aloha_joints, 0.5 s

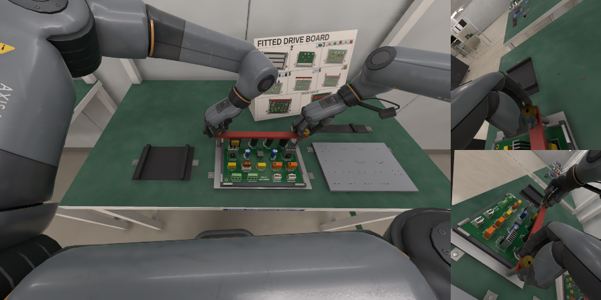R joints 70 105 -73 120 138 -62 -69, 437 -295 82, -1 0 -100, 5 100 0, 19, tips 12 29 123, 25 63 125, 6 66 124, -13 41 58. L joints 112 27 -106 80 -67 102 -13, 459 4 86, 1 -1 -100, 20 -98 1, 18, tips 19 -29 123, 25 -66 124, 6 -62 123, -14 -43 56. Torso joints 545. Base. Head -3 56. Camera 118 -5 475, 56 -3 -83, -5 -100 0
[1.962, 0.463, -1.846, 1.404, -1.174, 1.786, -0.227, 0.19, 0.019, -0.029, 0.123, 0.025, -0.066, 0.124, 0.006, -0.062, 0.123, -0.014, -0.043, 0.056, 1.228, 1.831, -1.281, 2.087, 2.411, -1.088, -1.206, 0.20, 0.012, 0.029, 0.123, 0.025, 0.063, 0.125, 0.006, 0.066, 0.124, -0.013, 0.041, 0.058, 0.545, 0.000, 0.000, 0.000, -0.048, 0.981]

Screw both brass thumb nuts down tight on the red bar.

[1.992, 0.486, -1.835, 1.503, -1.294, 1.737, -0.393, 0.03, 0.020, -0.058, 0.111, 0.024, -0.049, 0.118, 0.006, -0.052, 0.118, -0.013, -0.042, 0.057, 1.208, 1.908, -1.280, 2.176, 2.346, -0.911, -0.991, 0.00, 0.019, 0.054, 0.114, 0.024, 0.050, 0.120, 0.006, 0.051, 0.119, -0.013, 0.042, 0.057, 0.545, 0.000, 0.000, 0.001, -0.048, 0.981]
